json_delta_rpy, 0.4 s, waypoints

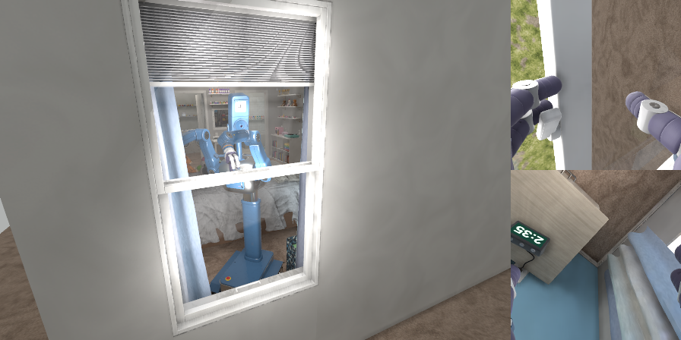R 552 -225 1240, -1 0 -100, 0 100 0, 126, tips 0 -75 146, 12 74 147, -12 74 147. L 706 294 1381, 60 53 -60, -45 -39 -80, 58, tips 0 34 146, 12 -36 147, -12 -46 148. Camera 1686 832 1700, -88 -39 -27, -39 92 -3

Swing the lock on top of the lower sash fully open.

{"right": {"position": {"x": 0.3, "y": -1.9, "z": -0.8}, "rotation": {"roll": 0.0, "pitch": -0.3, "yaw": 0.0}}, "left": {"position": {"x": -31.4, "y": 11.9, "z": 3.5}, "rotation": {"roll": 0.1, "pitch": -1.0, "yaw": 0.3}, "grip": 0.30, "thumb": {"thumb_x": 0.0, "thumb_y": -0.1, "thumb_z": 0.0}, "index": {"index_x": 0.0, "index_y": 3.9, "index_z": -0.7}, "middle": {"middle_x": 0.0, "middle_y": 27.6, "middle_z": -5.7}}}
